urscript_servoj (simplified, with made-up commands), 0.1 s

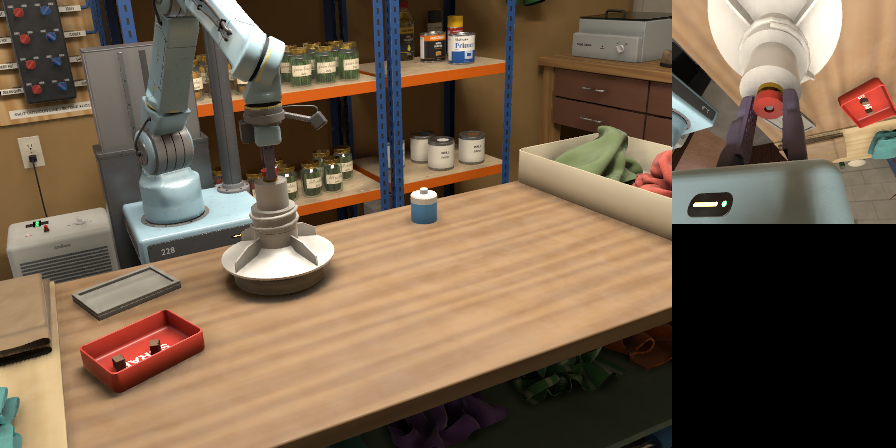R joints -16 25 -7 92 -17 74 88, 563 99 207, 0 0 -100, 98 -18 0, 26. Torso joints 450. Base. Camera 1591 -224 521, -86 37 -37, 42 91 -6
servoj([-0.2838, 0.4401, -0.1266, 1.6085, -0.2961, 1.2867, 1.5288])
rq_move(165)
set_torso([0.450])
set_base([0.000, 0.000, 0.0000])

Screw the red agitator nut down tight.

servoj([-0.3394, 0.4383, -0.2147, 1.6159, -0.2573, 1.2884, 1.8424])
rq_move(203)
